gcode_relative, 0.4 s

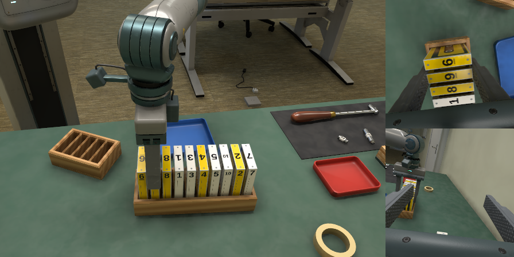R 540 -423 1097, 79 61 -7, 61 -78 13, 128. L 700 -90 873, 0 0 -100, -75 66 0, 69. Camera 1038 -361 1327, -52 58 -63, 72 69 5

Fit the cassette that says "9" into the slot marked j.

T2 G91 G1 X-0.6 Y0.4 Z-1.0 A0.0 B0.0 C0.0 S93.9
